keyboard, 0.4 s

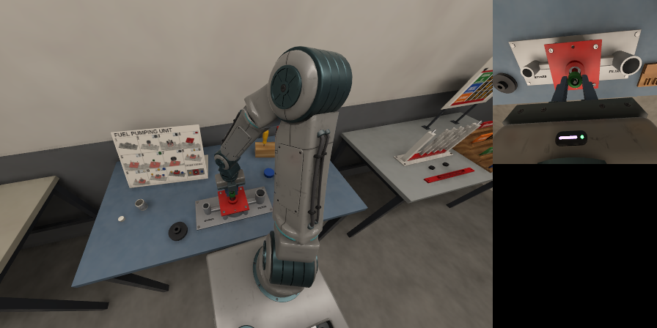R -63 623 383, 0 100 -1, 97 0 25, 27. Base. Camera 759, 0 75 66, 100 0 0

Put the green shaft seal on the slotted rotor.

> f29 x10
